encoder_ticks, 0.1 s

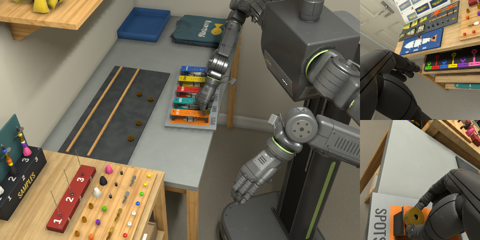R joints -33 70 -23 130 16 -31 32, 273 -244 886, -1 0 -100, 83 56 -1, 11, tips 10 22 104, 13 53 105, 6 37 54, -8 33 49, -18 33 44. L joints 117 104 -102 136 -109 77 -137, 381 387 1194, 0 0 -100, -99 -17 0, 81, tips 13 10 103, 18 -89 104, 3 -90 105, -11 -90 102, -24 -88 86. Torso joints 861. Base. Camera 698 927 1963, -19 -72 -67, -96 27 -2
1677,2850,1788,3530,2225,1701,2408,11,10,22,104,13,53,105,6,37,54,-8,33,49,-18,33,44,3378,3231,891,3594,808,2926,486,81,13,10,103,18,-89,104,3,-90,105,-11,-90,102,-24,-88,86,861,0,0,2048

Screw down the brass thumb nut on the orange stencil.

1580,2612,1905,3578,2031,1485,2581,0,16,39,100,15,43,102,6,38,53,-9,34,49,-17,34,44,3377,3231,890,3592,807,2924,485,81,13,10,103,18,-89,104,3,-90,105,-11,-90,102,-24,-88,86,861,0,0,2048
